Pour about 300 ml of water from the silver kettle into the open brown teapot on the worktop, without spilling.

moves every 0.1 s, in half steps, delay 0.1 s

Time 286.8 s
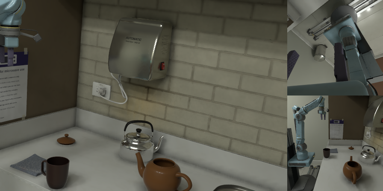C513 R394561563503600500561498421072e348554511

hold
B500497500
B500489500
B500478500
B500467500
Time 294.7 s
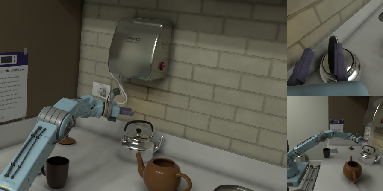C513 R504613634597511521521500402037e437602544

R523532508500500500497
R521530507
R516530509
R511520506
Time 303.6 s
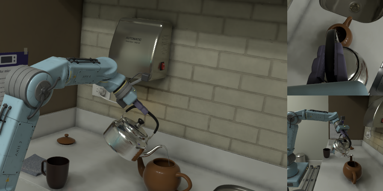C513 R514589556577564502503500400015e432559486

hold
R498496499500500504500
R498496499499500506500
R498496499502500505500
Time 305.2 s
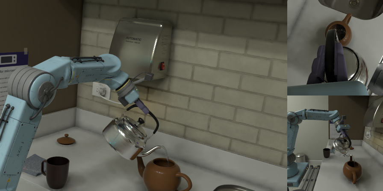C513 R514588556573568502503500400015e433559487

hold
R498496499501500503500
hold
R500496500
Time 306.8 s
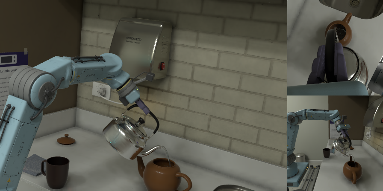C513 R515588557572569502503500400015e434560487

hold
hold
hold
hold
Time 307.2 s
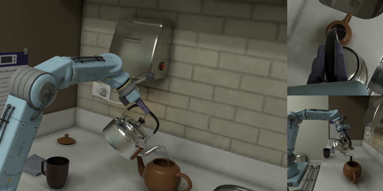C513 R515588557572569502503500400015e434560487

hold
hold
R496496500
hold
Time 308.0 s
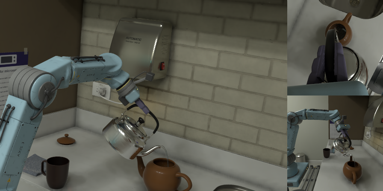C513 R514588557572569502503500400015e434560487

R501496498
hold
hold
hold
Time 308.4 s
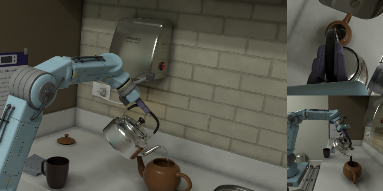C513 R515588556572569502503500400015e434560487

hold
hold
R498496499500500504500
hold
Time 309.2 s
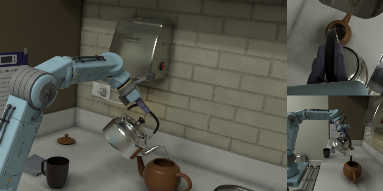C513 R515588556571570502503500400015e434560488

hold
hold
R500496500
hold
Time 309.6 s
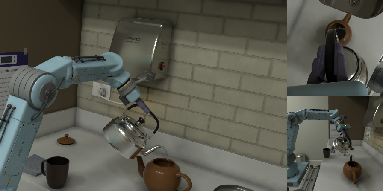C513 R515588556571570502503500400015e434560488

hold
R498498499501500503500
hold
hold
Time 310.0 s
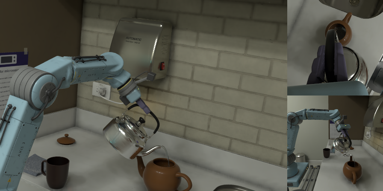C513 R515588557571570502503500400015e434560488

R498496499501500503500
hold
R500496500
hold
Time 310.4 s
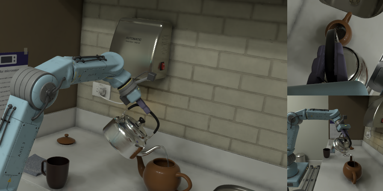C513 R515588557571571502503500400015e435560488

hold
hold
R498496499500500504500
hold
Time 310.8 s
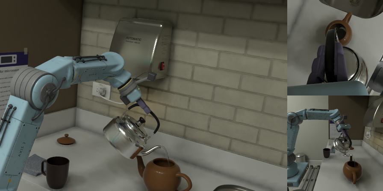C513 R515588557571571502503500400015e435560488

R501498498
hold
hold
hold
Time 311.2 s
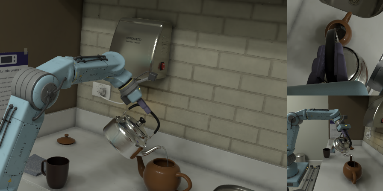C513 R516588556570571502503500400015e435560488

hold
R500496500
hold
R498496499501500503500
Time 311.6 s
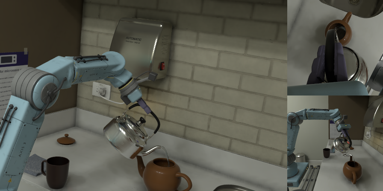C513 R516588557570572502503500400015e435560488

R498496499
hold
hold
R498496499501500503500
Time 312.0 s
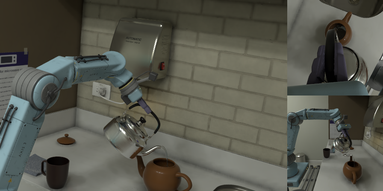C513 R516588557570572502503500400015e435560488

hold
hold
hold
hold
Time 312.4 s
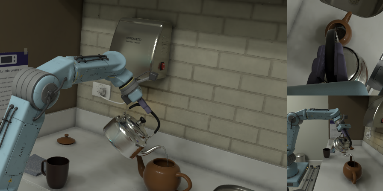C513 R516588556569572502503500400015e436560488

hold
hold
hold
R500498500
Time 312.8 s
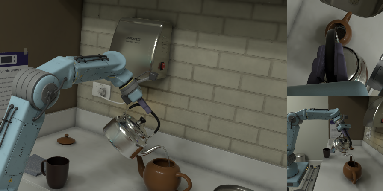C513 R516588556569572502503500400015e435560488

hold
hold
R500496500
R500496500500500504500
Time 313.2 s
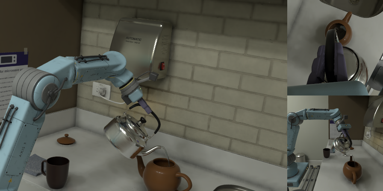C513 R516588557569572502503500400015e436560489

R501496498
hold
hold
R500496500
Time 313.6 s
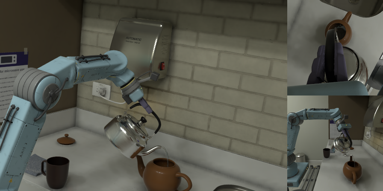C513 R517588557568573502503500400015e436561489

hold
R500498500
hold
hold
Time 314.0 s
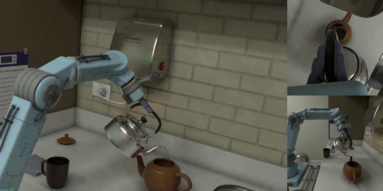C513 R517588557568573502503500400015e437561489

hold
hold
hold
hold
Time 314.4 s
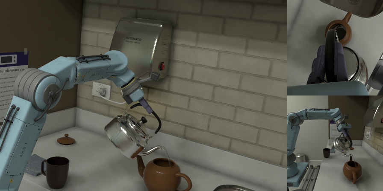C513 R517588557568573502503500400015e437561489

hold
hold
hold
hold
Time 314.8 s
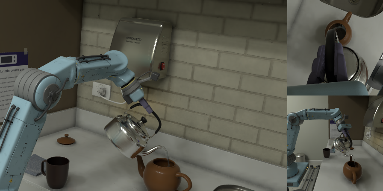C513 R517588557568573502503500400015e437561489

hold
hold
hold
hold
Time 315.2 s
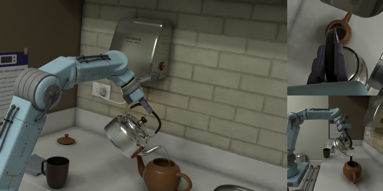C513 R517588557568573502503500400015e437561489

hold
hold
hold
hold
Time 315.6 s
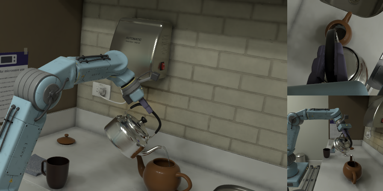C513 R517588557568573502503500400015e437561489

hold
hold
hold
hold
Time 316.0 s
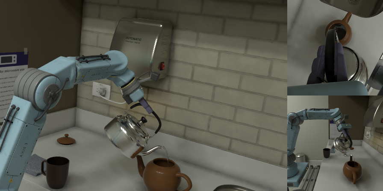C513 R517588557568573502503500400015e437561489

hold
hold
hold
hold
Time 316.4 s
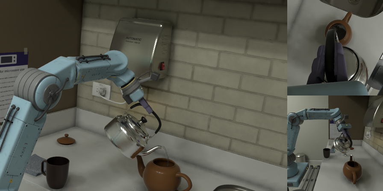C513 R517588557568573502503500400015e437561489

hold
hold
hold
hold
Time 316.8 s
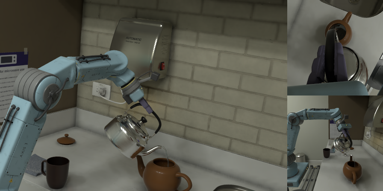C513 R517588557568573502503500400015e437561489

hold
hold
hold
hold
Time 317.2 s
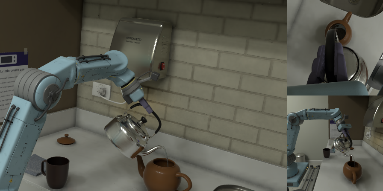C513 R517588557568573502503500400015e437561489

hold
hold
hold
hold
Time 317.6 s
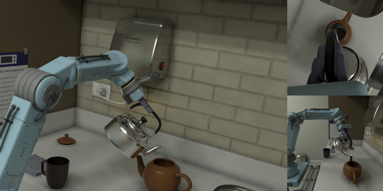C513 R517588557568573502503500400015e437561489

hold
hold
hold
hold
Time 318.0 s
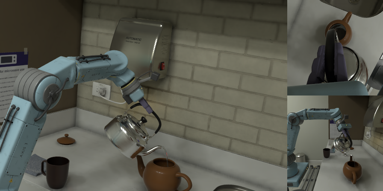C513 R517588557568573502503500400015e437561489

R498498499499500497500
R494498499500500491500
R487500499502500488500
R482500499502500485500
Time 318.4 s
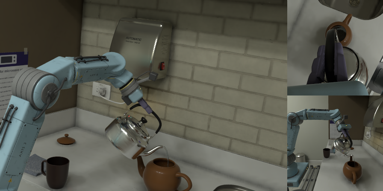C513 R517588557572569502503500400015e435560489

R479502500501500482500
R475502500500500479500
R472502496501500478500
R471500498503500479500
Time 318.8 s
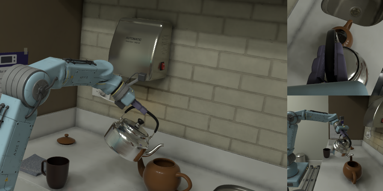C513 R512589557583556502503500400015e430558486

R473498499503500479500
R473498499501500478500
R474498497501502478500
R471494498500500479500
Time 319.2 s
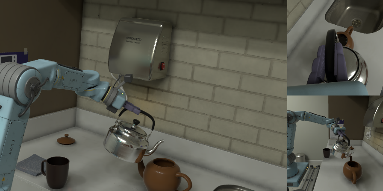C513 R507589556591540503503500400015e425557483

R473494499500500479500
R478494499501500482500
R482498499502500485500
R485496498501500487500
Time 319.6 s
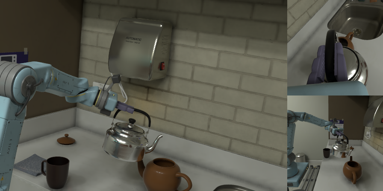C513 R502588556596526503503500400015e422556482

R491496500
hold
R498498499501500498500
hold
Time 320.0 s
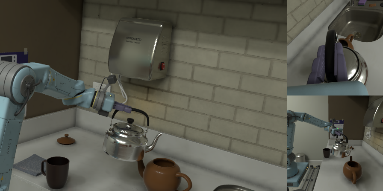C513 R500588556598522503503500400015e422556481

hold
R500498500501500498500
hold
hold
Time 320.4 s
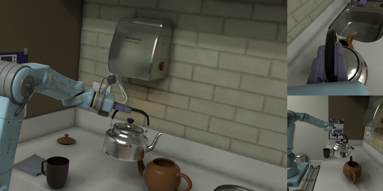C513 R500588556598521503503500400015e422556482

hold
hold
hold
hold
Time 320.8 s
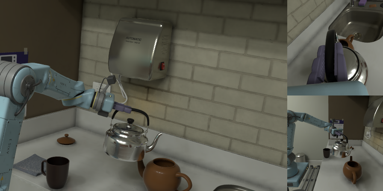C513 R500588556598521503503500400015e422556482

hold
hold
hold
hold
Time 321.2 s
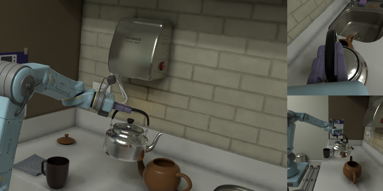C513 R500588556598521503503500400015e422556482

hold
hold
hold
hold
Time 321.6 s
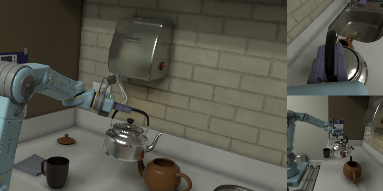C513 R500588556598521503503500400015e422556482

hold
hold
hold
hold
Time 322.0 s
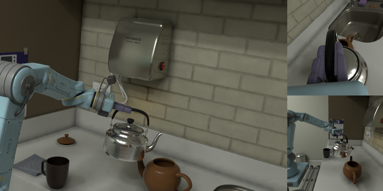C513 R500588556598521503503500400015e422556482

hold
hold
hold
hold
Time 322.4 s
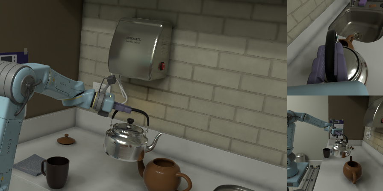C513 R500588556598521503503500400015e422556482

hold
hold
hold
hold
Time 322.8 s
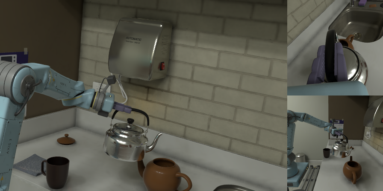C513 R500588556598521503503500400015e422556482

hold
hold
hold
hold
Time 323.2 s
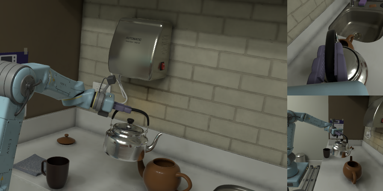C513 R500588556598521503503500400015e422556482

hold
hold
hold
hold
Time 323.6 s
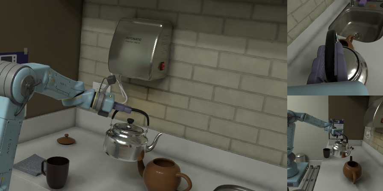C513 R500588556598521503503500400015e422556482

hold
hold
hold
hold
